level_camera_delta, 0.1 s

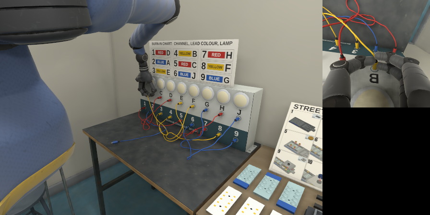R -91 346 1247, 12 99 12, -76 1 65, 0, tips 0 -13 160, 15 5 158, -15 12 161. Base. Camera 511, 0 33 94, 100 1 0

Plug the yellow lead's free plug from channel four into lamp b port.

R504500502t500514491i500494496m500486493 B500500500
